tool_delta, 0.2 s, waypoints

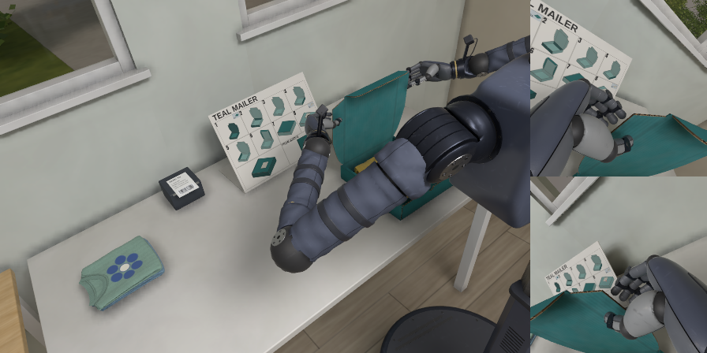R 393 633 1184, -89 26 -37, -39 0 92, 24, tips 15 27 125, 21 66 125, 4 66 126, -13 67 122, -27 69 109. L 119 632 1008, 71 26 65, 68 0 -74, 24, tips 15 -27 125, 21 -67 125, 4 -67 125, -13 -67 122, -27 -69 109. Base. Camera 902, -9 63 77, 99 14 0

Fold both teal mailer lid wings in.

R502499506500500500501t500500500i500501500m501501500l500500500 L502501505500500500501t500501500m500499500r500500500l500500500
